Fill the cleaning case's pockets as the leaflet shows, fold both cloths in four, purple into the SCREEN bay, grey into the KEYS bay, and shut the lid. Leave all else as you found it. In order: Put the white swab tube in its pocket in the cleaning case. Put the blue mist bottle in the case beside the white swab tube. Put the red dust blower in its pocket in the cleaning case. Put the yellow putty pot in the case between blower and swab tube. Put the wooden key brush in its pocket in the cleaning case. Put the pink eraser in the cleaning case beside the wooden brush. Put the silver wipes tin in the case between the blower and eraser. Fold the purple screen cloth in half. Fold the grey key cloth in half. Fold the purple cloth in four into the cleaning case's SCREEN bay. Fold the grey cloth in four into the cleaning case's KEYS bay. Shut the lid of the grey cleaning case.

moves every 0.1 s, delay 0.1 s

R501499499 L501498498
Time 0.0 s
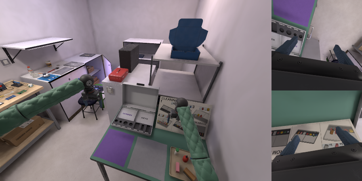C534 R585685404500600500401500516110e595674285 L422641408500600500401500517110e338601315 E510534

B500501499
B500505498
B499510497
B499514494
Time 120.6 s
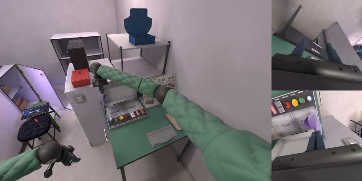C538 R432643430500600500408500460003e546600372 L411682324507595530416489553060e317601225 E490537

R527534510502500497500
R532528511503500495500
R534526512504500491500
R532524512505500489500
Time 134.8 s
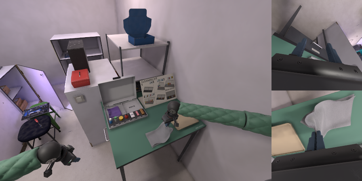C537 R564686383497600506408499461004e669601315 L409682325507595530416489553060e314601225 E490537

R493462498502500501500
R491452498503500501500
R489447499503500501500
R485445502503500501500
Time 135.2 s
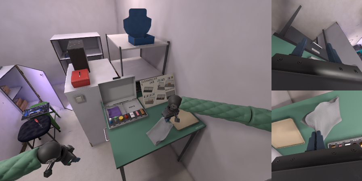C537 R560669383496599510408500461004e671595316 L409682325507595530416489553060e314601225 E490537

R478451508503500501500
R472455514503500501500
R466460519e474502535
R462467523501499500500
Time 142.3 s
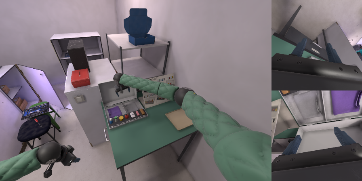C538 R472662457507595530409518464101e576602372 L410682324507595530416489553060e316601224 E490537

R489447517509498510500e498485505
R488447516509498510500e496486505
R488448518509498510500e494488504
R486454521509498511500e491492503
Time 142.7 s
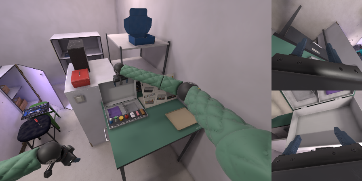C538 R466640465492590542408509463101e579594374 L410681324507595530416489553060e316601224 E490537

R484464525510498512500e487495503
R483487530507498508500e474500503
R485509532503499504500e463503503
R489518523
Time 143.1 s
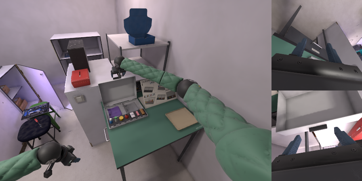C538 R459626477478583552408501461101e576591375 L410682324507595530416489553060e315601225 E490537

R495515513
R500508505
hold
hold
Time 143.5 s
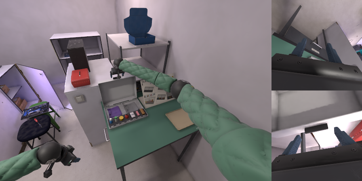C538 R456633484477582552408500460101e569593375 L410681324507595530416489553060e316601224 E490537

hold
R499506503
R497512508
R497514509501500500500
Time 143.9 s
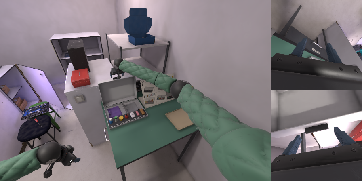C538 R456634485477582553408500460101e567593375 L410681324507595530416489553060e315601225 E490537

R498511508
R500506503
hold
hold
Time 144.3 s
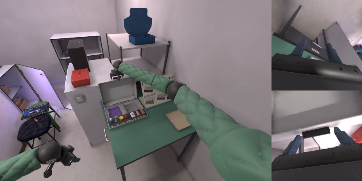C538 R454639488477582553408500460101e564595374 L410681324507595530416489553060e316601224 E490537

R502497498500500500475
R501498499
hold
hold
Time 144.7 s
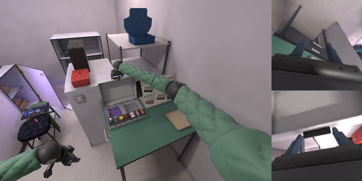C538 R454639488477582553408500460080e563595375 L410681324507595530416489553060e316601224 E490537

R502499498
R505497490501500500495
R509495480501500501500
R515494468502500501500e525508496
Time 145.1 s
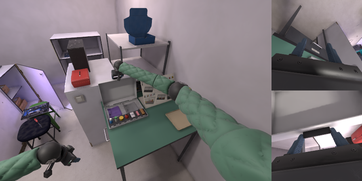C538 R456638485477581554408500460080e566595374 L410681324507595530416489553060e316601224 E490537

R519495459502500501500e534508494
R521498454503500501500e536511492
R521501453503500501500e534513490
R521506452502500501500e533515488
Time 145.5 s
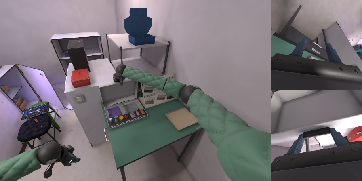C538 R463637468475577559408500461080e584599372 L410681324507595530416489553060e316601224 E490537

R520509453502500501500e531515487
R520514454503500501500e529517485
R519517456503500501500e527517484
R519521458502500501500
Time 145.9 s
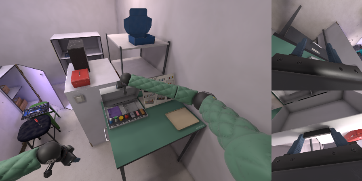C538 R471641449473573563408500461080e601606365 L410681324507595530416489553060e315601225 E490537

R518525458503500501500
R518528460503500501500
R517531462503499501500e519520481
R516535465503500501500e517520480
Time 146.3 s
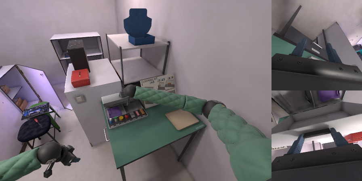C537 R478650433472570566408500460080e613614357 L410681324507595530416489553060e315601225 E490537

R515537467503500502500e515522479
R513540470503500502500e513523479
R512542473504500501500e510524478
R511544477504500502500e507525478
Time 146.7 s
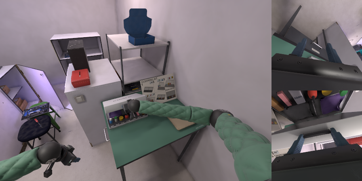C537 R484668418470565570408500461080e622623348 L410681325507595530416489553060e315601225 E490537

R510545480504500502500e505524478
R508544484503500501500e502523480
R507541487503500501500e500521482
R505536490503500501500e499518486
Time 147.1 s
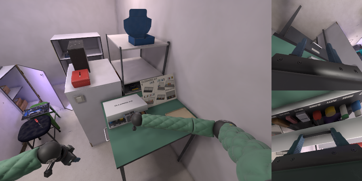C537 R488687410469561573408500461080e625633338 L409682325507595530416489553060e315601226 E490537

R504529493502500501500
R503519495
R503511496
R503508497500500500500
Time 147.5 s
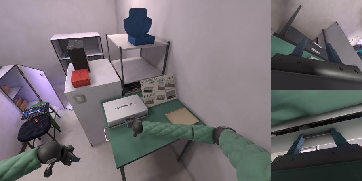C537 R489698407468558575408500460080e625640332 L409682325507595530416489553060e315601225 E490537

R502509497501500500500
R502510497
R503510497
R503508497
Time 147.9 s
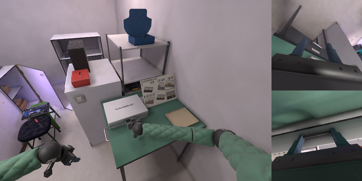C537 R489702407467556576408500460080e625642330 L410682325507595530416489553060e315601226 E490537

hold
hold
hold
R501499499500500500500
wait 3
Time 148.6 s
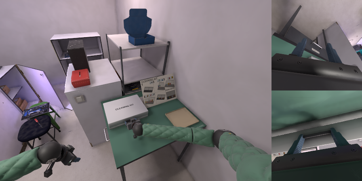C537 R489702407467556576408500460080e625643329 L410682325507595530416489553060e315601226 E490537

R502498499500500500520
hold
hold
hold
R501499499
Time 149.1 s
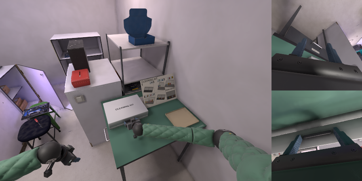C537 R489702407467556576408500460100e625643329 L410682325507595530416489553060e315601225 E490537

hold
R502498496
R505495489499500500500
R509488481498500499500
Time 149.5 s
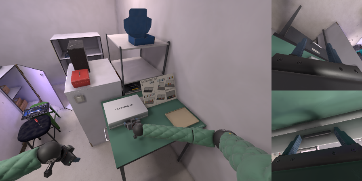C537 R490702406467556576408500460100e626643329 L410682325507595530416489553060e315601225 E490537

R513478472497500499500e516489499
R515470467495500498500e519483501
R516466466491500496500e517479505
R515464466488500495500e514477509
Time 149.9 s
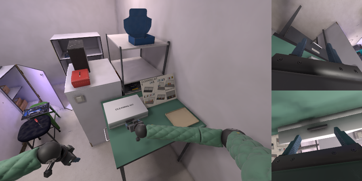C537 R495692393469562572408500460100e633638327 L410682325507595530416489553060e315601225 E490537

R514464468488500495500e512478510
R512469472490499496500e509482508
R509477480492499497500e505487507
R506485487495500498500e502492506
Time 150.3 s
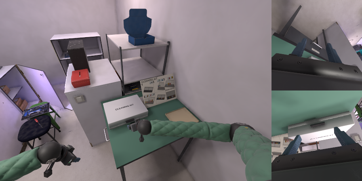C537 R501679381473575561408500460100e639629330 L409682325507595530416489553060e315601226 E490537

R503492494
hold
hold
hold
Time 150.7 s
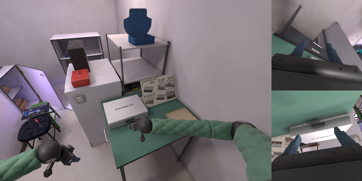C537 R501676379474577559408500460100e641627331 L409681325507595530416489553060e315601226 E490537

hold
hold
hold
hold
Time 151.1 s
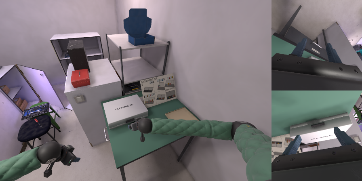C537 R501676379474577559408500460100e641627331 L409681325507595530416489553060e315601225 E490537

hold
hold
hold
hold
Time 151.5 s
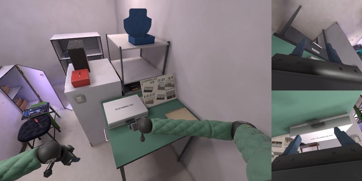C537 R501676379474577559408500460100e641627331 L409681325507595530416489553060e315601225 E490537

done
